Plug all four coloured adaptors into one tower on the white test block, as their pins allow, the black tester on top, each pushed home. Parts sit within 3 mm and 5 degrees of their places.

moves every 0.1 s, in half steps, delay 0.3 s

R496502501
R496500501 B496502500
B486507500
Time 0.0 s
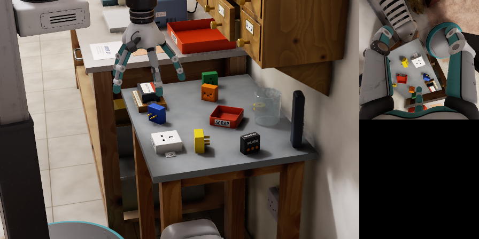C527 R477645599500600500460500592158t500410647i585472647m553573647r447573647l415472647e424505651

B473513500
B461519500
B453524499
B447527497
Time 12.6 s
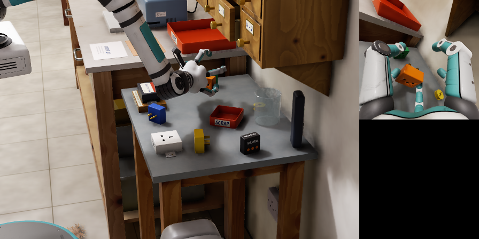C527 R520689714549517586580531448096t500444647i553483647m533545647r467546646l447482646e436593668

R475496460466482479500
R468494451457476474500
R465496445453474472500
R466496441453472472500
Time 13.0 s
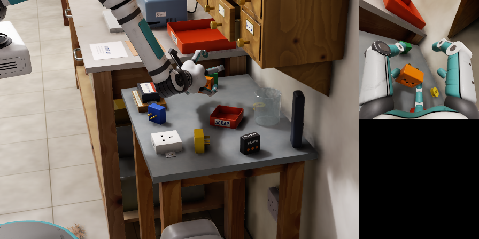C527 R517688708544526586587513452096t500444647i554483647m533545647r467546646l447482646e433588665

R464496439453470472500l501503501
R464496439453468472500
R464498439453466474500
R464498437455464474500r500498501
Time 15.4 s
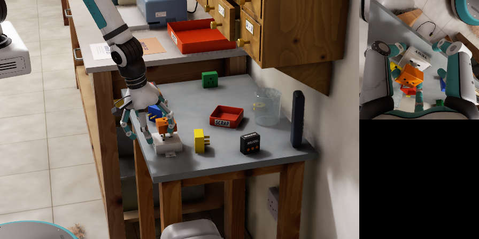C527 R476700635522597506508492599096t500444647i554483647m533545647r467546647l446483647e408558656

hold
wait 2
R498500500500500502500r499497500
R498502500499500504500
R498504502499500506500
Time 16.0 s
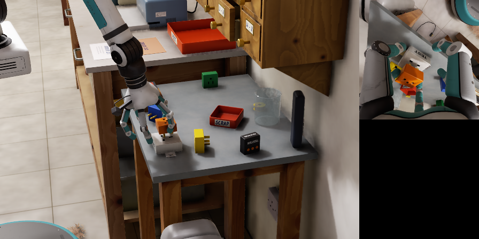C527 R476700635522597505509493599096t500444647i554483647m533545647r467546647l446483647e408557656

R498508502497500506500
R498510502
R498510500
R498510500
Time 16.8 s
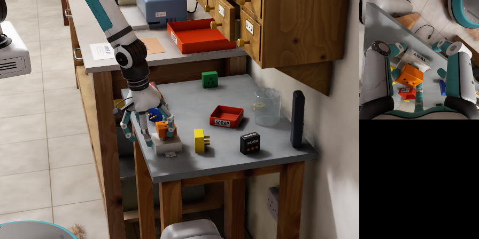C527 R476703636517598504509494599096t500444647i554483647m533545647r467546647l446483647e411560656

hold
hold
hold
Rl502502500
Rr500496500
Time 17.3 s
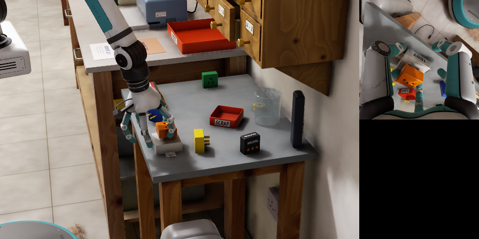C527 R476703636518598504509494599096t500444647i554483647m533545647r467546647l446483647e411560656

hold
Rl503502500
hold
R498506500
R498508500t500498500i502499500m501502500r499498500l501501500
R498508500t500495500i505498500m503505500r496501500l497500500
R498510500t500491500i508497500m505507500r493505500l493499500
Rt500492500i508497500m505507500r492507500l491498500
R498502500r494507500
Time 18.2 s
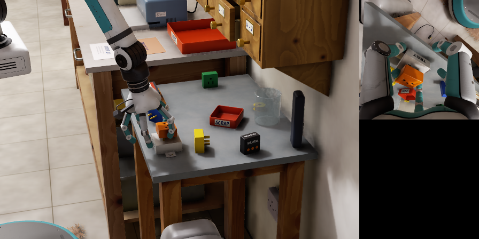C527 R476704636518598504509494599098t500443647i554482647m533546647r467546646l446483647e411560656

R498490502i503499500r499504500l497498500
R498480502r502502500
R498466500
R498460500502498500500t500503500i499501500m500499500r502499500l502500500
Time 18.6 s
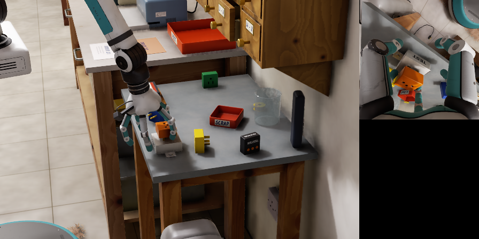C527 R476705636517598504509494599116t500434647i562479647m538553647r459553647l437481647e411560656

R500466500502498502500t500507500i496502500m497496500r503496500l505501500
R502478500501498504500t500510500i492503500m495493500r505493500l508502500
R504486501501496504500t500509500i490503500m494491500r506492500l510503500
R506490501499496504500t500506500i489503500m493491500r506491500l511504500
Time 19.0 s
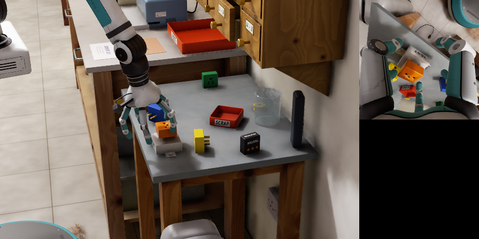C527 R476697636517598505508494599115t500436647i563480647m538553647r461554647l438480647e407556657

R508492501499496504500t500505500i489503500m493490500r507491500l511504500
R506492501499496504500t500507500i489504500m493490500r507490500l511504500
R508492501499494504500t500509500i489504500m493490500r507490500l511504500
R508492503499494504500t500511500i488504500m493490500r507490500l512504500
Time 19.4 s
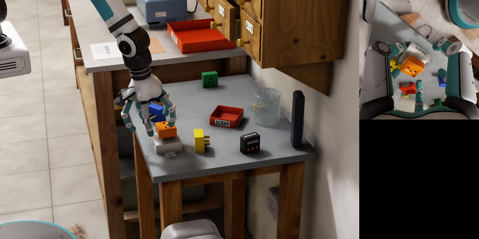C527 R477694636514599505506494600093t500446647i552483647m532544647r468545647l449483647e407556658

R508494503499494504500t500511500i488504500m493490500r507490500l512504500
R510494501497494504500t500512500i488504500m493490500r507490500l512504500
R510496503497494504500t500511500i489504500m493490500r507490500l511504500
R510498503497496504500t500511500i489504500m493490500r507490500l511504500
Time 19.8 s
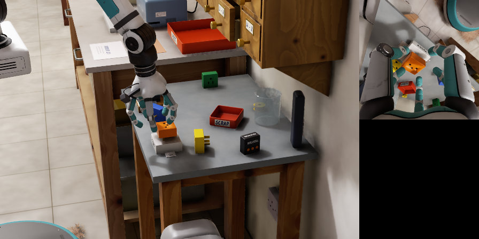C527 R479692636510599506502494600067t500457647i539488647m523532647r476533647l462488647e408557658

R508502503497496506500t500511500m496495500r507490500l508502500
R508504503497494506500t500509499i494502499m496495499r504495499l506502499
R510504503497494504500i495501499m497496499r503496499l505501499
R510506503497494504500i495501498m497495498r503496498l505501498
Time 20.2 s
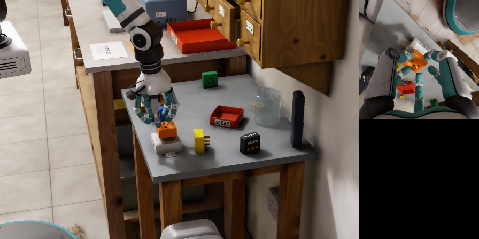C527 R482691637507600504498496600039t500471647i526492647m515521647r484522647l475492647e410558659

R507508505497496504500t500508496i487504494m492489494r508489494l512504494
R507508505497496504500t500502500i499500500m500499500r500499500l500500501
R508506503497494504500t500503499i495502498m497496498r502497498l504502498
R508508503497496504500t500496502i505498503m503505503r497505503l495498503
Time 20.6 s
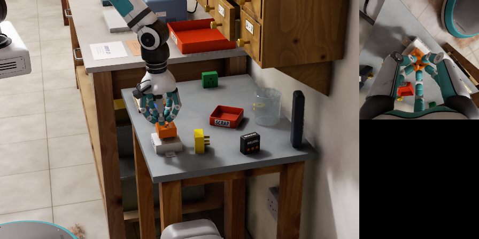C527 R484692637503600503494498600027t500477646i520493646m512517646r488517646l480494646e412560660

R506510503498498502500t500499500i500500501m500500501r500501500l501500500
R502510502t500499501i504499502m503504502r498504502l496499502
R500514502500498500500
R498520502t500500501
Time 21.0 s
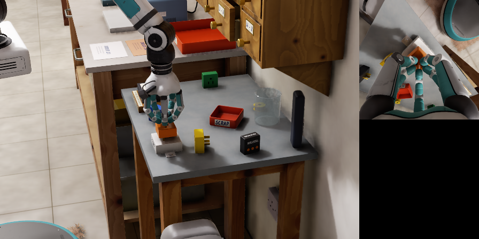C527 R486694638500600500491499600020t500480646i516495645m510514645r490514645l484495645e416563660

R498522500r499501501
R498528502m501501501
R498530502i502499501
R496534501
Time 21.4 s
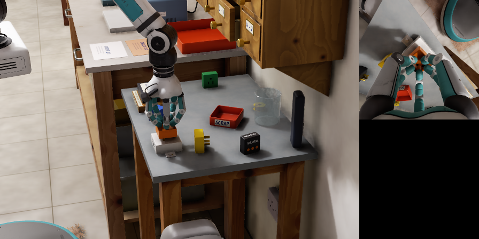C527 R486696638500600500490500599023t500480646i518494646m511516646r489516646l482494646e417565660

R496542501m501501502r499500501l499499501
R498542500
R498542500t500499502i502499502m501502502r498500502
R498544500i502498502
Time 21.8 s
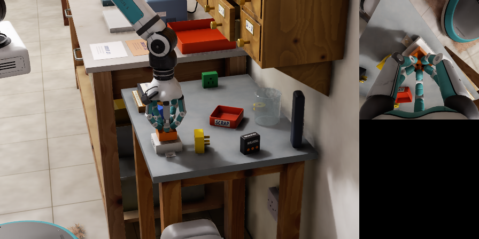C527 R486699638500600500490500599023t500481646i519494646m512516646r489516646l482495646e418566660

Rt500498502l498498502
R498546502i503498502m501502502r497500502l497498502
Rt500497502
Ri503497502
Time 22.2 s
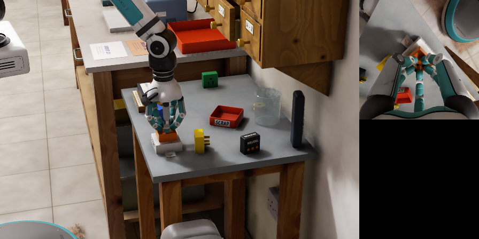C527 R486699638500600500490500599023t500481646i519495646m512516646r489516646l482495646e419566660

R498544502r496500502l496497502
R498536502t500496502m501502503
R498524502i504497503m501503503
R498504502r495501502
R496482501500502502500t500495502i505497502m503505502r494503502l494497502
R495470507498506502500t500492501i509497502m505508502r495506501l492497501
R492466517496510503500t500493499i507498499m505507499r497507499l493498499
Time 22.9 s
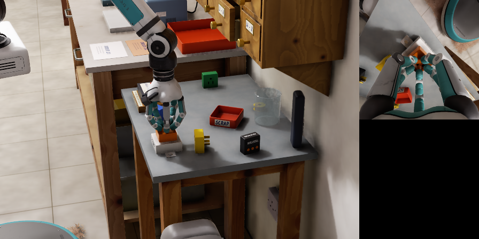C527 R486699638499600500490500599024t500479647i519493647m512516647r487516647l480493647e418566660

R489478525493516505500t500492498i508499498m505507498r497508498l492499498
R488486531491520507500t500492499i508498498m506507498r496509499l492498499
R485492534491520507500t500490500i510497499m506508499r494510500l490497500
R487494535489520507500t500489500i511497500m507509500r493510500l489497500
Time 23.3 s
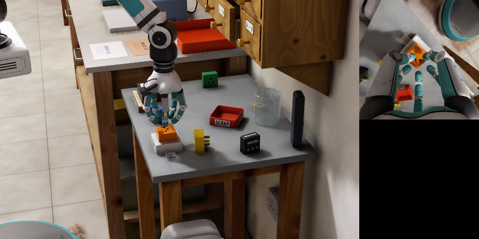C527 R485692641497600497498503600041t500471647i528490647m517523647r483522647l473490647e415562663

R488496533489522507500t500489500i511497500m507510500r493510500l489497500
R485498534489522507500t500489500i511496500m507510500r493510500l489496500
R485498534487522506500t500489500i511496500m507510500r493510500l488496500
R485498534487522504500t500489500i512496500m507510500r493510500l488496500
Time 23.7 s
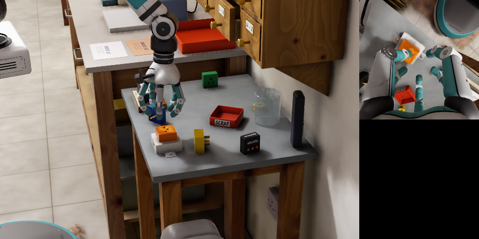C527 R483691649490599490514511598067t500458647i539487647m524533647r476533647l461487647e415560669

R483498534487522504500t500489500i512496500m507510500r493510500l488496500
R483500534485522504500t500489500i512496500m507510500r493510500l489496500
R485500534485522504500t500488500i512496500m507510500r493509500l489496500
R485500534485522504500r495507500l491497500
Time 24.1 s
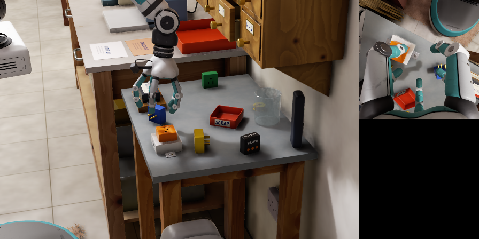C527 R479690656484597483529522593095t500444647i553483647m532545647r468545647l447483647e416560674

R483502534485522504500
R484504532483520504500m502502500
R484504532481520504500l499500500
R484506532481522504500
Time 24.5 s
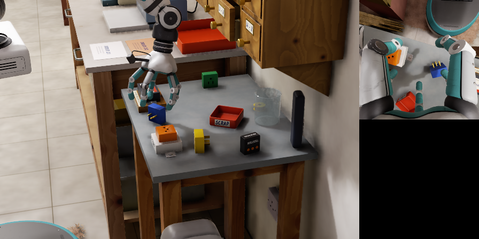C527 R476689664477594475544533584117t500433647i564479647m539554647r461554647l436479647e417561680

R484506528483520504500
R487506522485516504500
R492506515490510503500
R495506507496504501500
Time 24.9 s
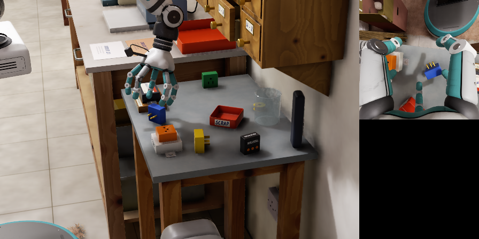C527 R473690671470589466555545570119t500432647i564479647m540555647r461555647l435479647e419564686

hold
R498502500500502500500
hold
hold
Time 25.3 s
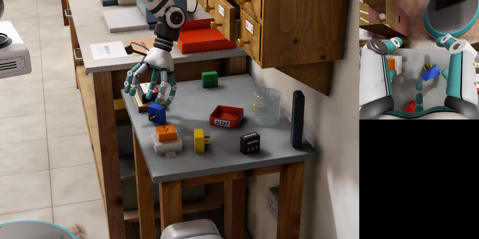C527 R472691673467587463557550565119t500432647i564479647m540555647r461555647l435479647e421566688

hold
R498506500502500498500
R500512500505498495500
R502522498509498491500
R500534498509500491500
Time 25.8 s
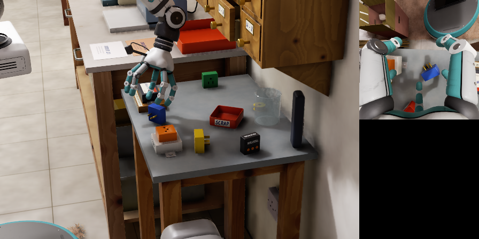C527 R472691673467587464558549565119t500432647i564479647m540555647r461555647l435479647e421566688

R497540496
R495540495502500498500t500502500i499501500m499499500r501499500l501500500
R495534495t500505500i496502500m497497500r502496500l504501500
R495526495
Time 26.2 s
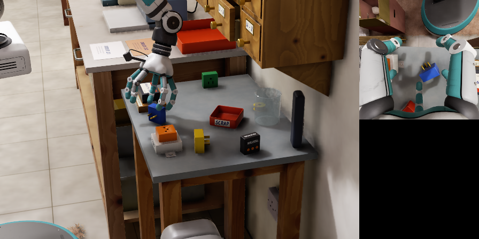C527 R472698673471590468560543568119t500432647i564479647m540555647r461555647l435479647e422567687

R497516496i496501500m498497500r502497500l504502500
R498510498t500504500i492502500m495493500r505493500l508503500
R500506500t500498500i499500500m500499500r501500500l501500500
Rt500500499i498501500m499498500r502498500l502501500
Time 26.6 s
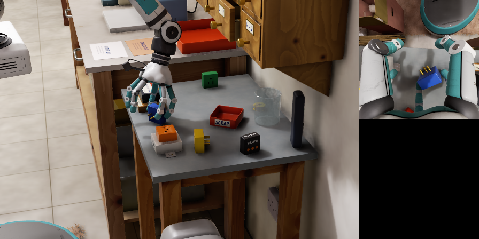C527 R471703672472591469560542568111t500437647i561481647m537552647r462551647l439480647e424570686

R500502502t500502500i497501500m498497500r502498500l503501500
Rl504502500
Rt500505500l504501500
Rt500505499i493502499m496494499r505494499l507502499
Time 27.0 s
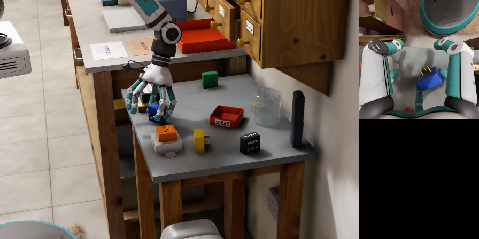C527 R472704672472591469560542568105t500438646i557482647m535549647r465548647l443481647e424570686

Rt500515498i479507496m487482496r513482496l521507496
Rt500521496i470510492m480474492r519473492l530510492
Rt500498501i506498501m500505501r499504501l494498501
Rm504512502r496512502
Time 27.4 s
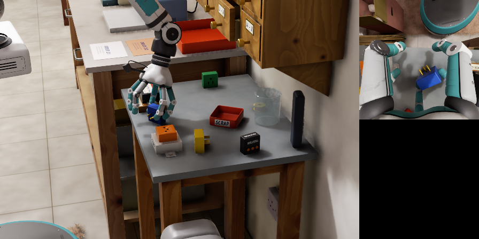C527 R472704672472591469560542568090t500446646i548484646m533541646r468542646l452484646e424570686

Rt500487502m504518502r496518502
Rm501512500r499512500
Rm499504500r501504500
Rm498499500r502499500
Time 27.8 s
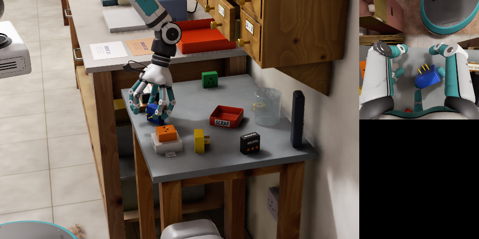C527 R472704672472591469560542568096t500445647i551484647m535544647r465544647l449484647e424570686

R498500498m499496500
R498496498r501497500
R500486500
R500476502
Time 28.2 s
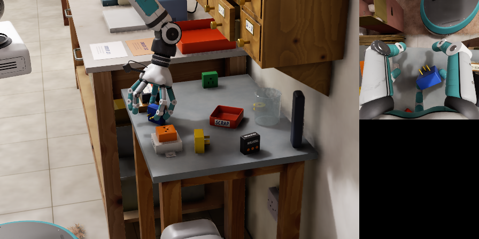C527 R472704672472591469560542568099t500444646i554483647m534548647r466548647l446483647e424570686

R502466502m499499500
R502460502m498499499r501499500
R501466504
R501478504
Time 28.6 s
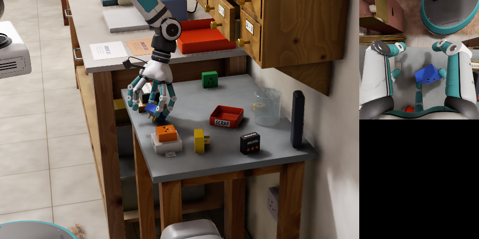C527 R472699673472591469560542568098t500444646i554483647m534546647r466546647l446483647e422567686

R502490502r502499499
R500496500
R498500498
Rr502500500
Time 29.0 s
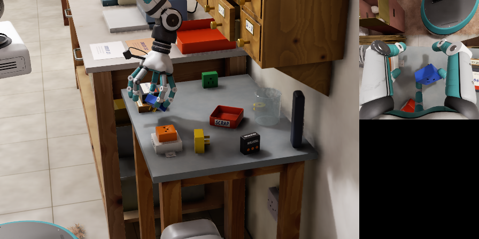C527 R473693673472591469560542568097t500444646i554483647m533545646r466546647l446483647e420564687

hold
hold
Rm498499501
R498500498502502498500r502499500
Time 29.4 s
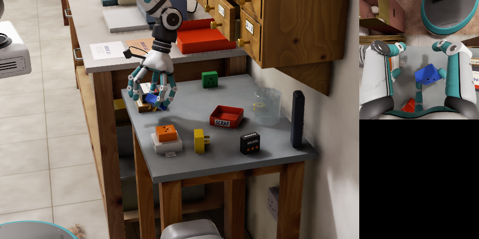C527 R473693673472591469560542568097t500444646i554483647m534546646r466546646l446483647e420564686

R499500492505504495500
R501498480513508490500r503499500
R501496464522514483500
R502492452529520476500
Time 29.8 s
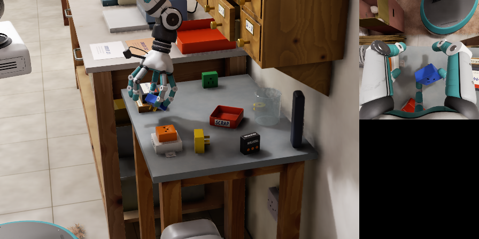C527 R473693673473592470562540568097t500444646i554483647m534546647r466546646l446483647e419563686

R503490444534522472500
R504488440533524468500m497500499
R504488438529528466500
R502490438525528465500
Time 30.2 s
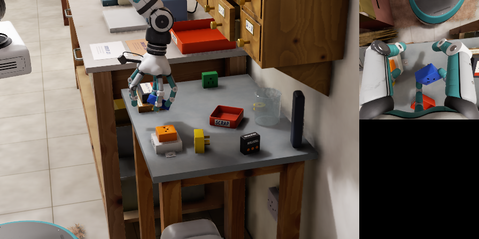C527 R474691664487599493575515564096t500444646i554483647m534545647r467545646l446483647e412557675

R502492438520528468500
R502498440516530470500
R500508441510530473500r502500501
R497516445503528476500
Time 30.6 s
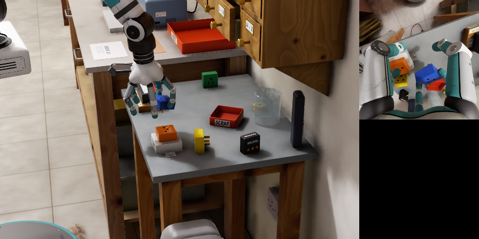C527 R476689651513598512587483546096t500444646i554483647m533546646r467545646l446483647e404552664

R494522455500524482500
R495522465499520490500r503499500
R497516479499512494500
R495510491498506498500
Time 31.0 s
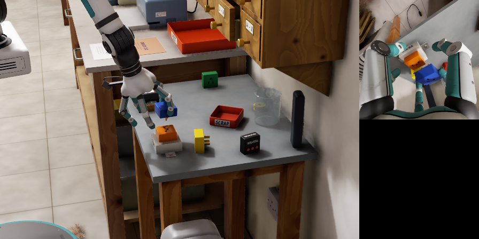C527 R476692639533594511590465526097t500444646i554483647m533546646r466546647l446483647e401552657

R496504497r503499499
hold
hold
hold
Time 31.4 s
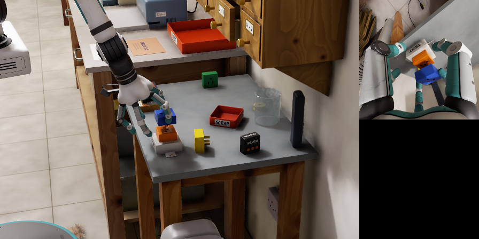C527 R475694635536593508591463521097t500444646i554483647m533546646r467546647l446483647e402553656

Rm497500500
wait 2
R498502500500500498500
R498506500501500496500
R498510500501502496500m497499501r503500500
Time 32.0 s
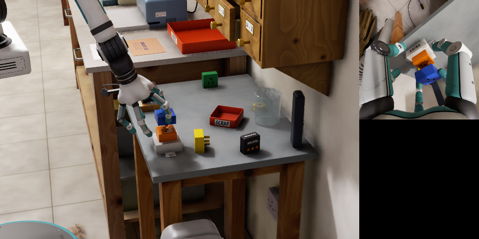C527 R476694635535593508591464521097t500444646i554483647m533546646r467545647l446483647e402553656

R498510502501502496500
R498510502501500496500
R498512500m497499500
R498512500
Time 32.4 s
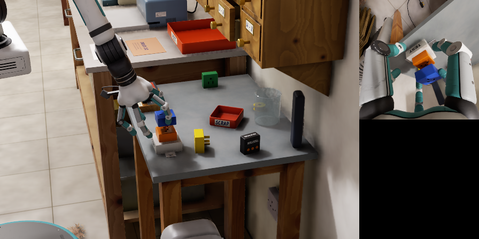C527 R476695635538592508590461520097t500444646i554483647m533546647r467546647l446483647e403553655

R498512500m497499499
R498510502
hold
hold
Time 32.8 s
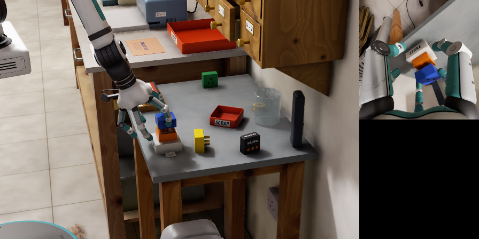C527 R476697635539592509590460520097t500444646i554483647m533546647r467546647l446483647e404555654

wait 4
R498504500
R498508500t500498500i502499500m498501500r502501500l498499500
R496508499t500495500i505498500m500505500r499505500l495498500
R496508499t500491500i508497500m503508500r496509500l492497500
R498506502t500492500i508498500m504509499r495510499l492498500
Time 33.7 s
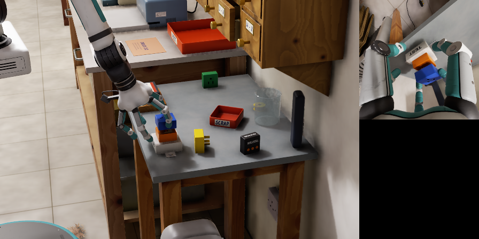C527 R476698635539592509590460520097t500444646i554483647m533546647r467546647l446483647e405555654

R498502502m505508499r495506499
R498492502m503502500r497501500
R498482500
R498468500m501498501
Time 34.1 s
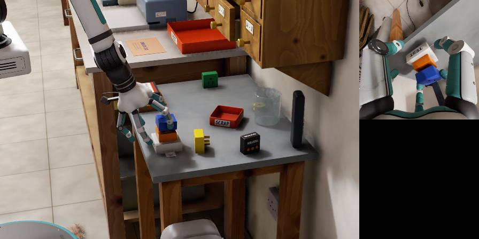C527 R476699635539592509590460520114t500435647i561480647m536554646r463554646l439480647e405556654

R498460500t500503500i499500500m499497500r501498500l501500500
R500466502502498502500t500507500i495501500m497495500r503495500l505501500
R502478502506498503500t500510500i492502500m495493500r505493500l508502500
R506484499505498505500t500509500i490503500m494491500r506491500l510503500
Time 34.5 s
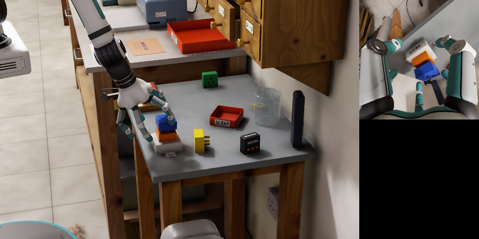C527 R476693635539592509589460520117t500434646i563480647m539554647r461554647l437480647e401552656

R506488499505496507500t500506500i489504500m493491500r507490500l511504500
R506490501505496507500t500506500i489504500m493490500r507490500l511504500
R508490501505498507500t500507500i489504500m493490500r507490500l511504500
R508490501503498508500t500510500i489504500m493490500r507490500l511504500
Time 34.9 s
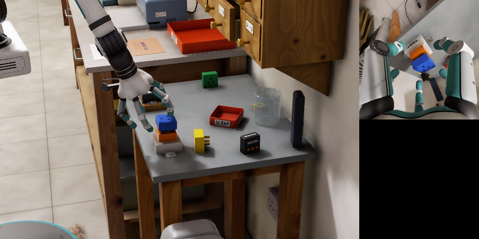C527 R477688635536593512590462521097t500444647i555482647m534546647r466547646l445482647e399551656

R506490501501498508500t500511500i488504500m493490500r507490500l512504500
R508492501499498508500t500511500i488504500m493490500r507490500l512504500
R508492501499500510500t500511500i488503500m493490500r507491500l512503500
R508492499497500510500t500511500i489503500m493490500r507491500l511503500
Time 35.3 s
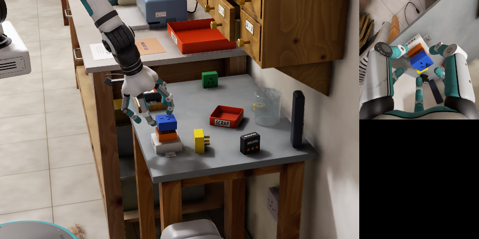C527 R479686636530594516592467521073t500454647i542487647m526535647r474535647l458487647e400551656

R508494501495500509500t500511500i489503500m493490500r507490500l511503500
R510496503494500511500t500511500m493491500r507491500
R510498503494502511500t500510500i494502500m497495500r503495500l506502500
R507500505494502511500t500505500i495502499m497497499r503496499l505502499
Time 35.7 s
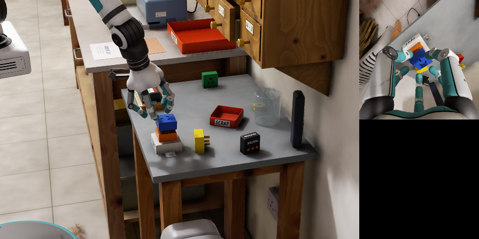C527 R480684635524596514594473522049t500466647i530490647m518525647r481526647l470490647e402552657

R509500505494502511500t500501500i497501499m498498499l503501499
R509504505492502513500t500504498i492503497m495493497r505493497l508503497
R509508505490502513500t500502500i499500500m500499500r500499500l501501500
R511512508490502513500t500503499i497501499m499498499r502498499l503501499
